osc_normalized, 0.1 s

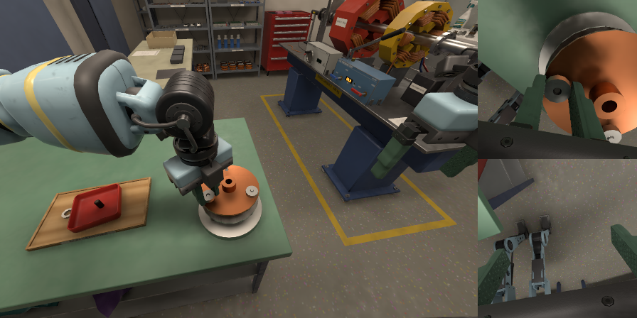R 376 -300 231, -1 0 -100, 0 -100 0, 110. L 410 57 125, 0 0 -100, 65 -76 0, 26. Base. Camera 189 -3 450, 71 -2 -70, -3 -100 0

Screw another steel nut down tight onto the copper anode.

[0.000, 0.000, 0.000, 0.000, 0.000, 0.000, -1.00, 0.000, 0.000, 0.000, -0.002, -0.007, -0.334, 0.99, 0.000, 0.000, 0.000]
